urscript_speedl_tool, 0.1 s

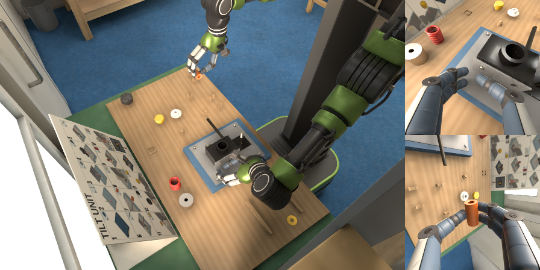R -46 692 722, -52 75 -40, -65 -65 -39, 15, tips 0 -17 144, 12 15 146, -12 15 147. L 40 825 415, -62 70 34, 50 2 87, 14, tips 0 16 145, 12 -15 147, -12 -15 146. Base. Camera 886, -3 83 56, 100 4 0

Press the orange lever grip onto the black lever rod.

speedl(in_tool([0.088, -0.098, 0.194, 0.28, -0.01, -0.01]), a=5) # right
rq_move(254) # right
set_thumb([0.000, 0.000, 0.000]) # right
set_index([0.000, 0.000, 0.000]) # right
set_middle([0.000, 0.000, -0.009]) # right
speedl(in_tool([0.000, 0.000, 0.000, 0.00, 0.00, 0.00]), a=5) # left
rq_move(211) # left
set_thumb([0.000, 0.000, 0.000]) # left
set_index([0.000, 0.000, 0.000]) # left
set_middle([0.000, 0.000, 0.000]) # left
set_base([0.000, 0.000, 0.00])
